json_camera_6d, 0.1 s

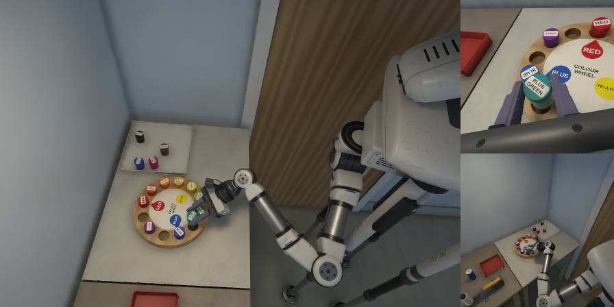R -127 211 989, -79 58 18, -42 -74 53, 35. Base. Camera 1029, 8 -60 -80
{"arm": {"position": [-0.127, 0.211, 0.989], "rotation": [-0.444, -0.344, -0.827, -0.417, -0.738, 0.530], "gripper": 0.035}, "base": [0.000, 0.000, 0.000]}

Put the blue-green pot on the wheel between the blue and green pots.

{"arm": {"position": [-0.125, 0.225, 0.999], "rotation": [-0.450, -0.341, -0.825, -0.422, -0.734, 0.533], "gripper": 0.026}, "base": [0.000, 0.000, 0.000]}
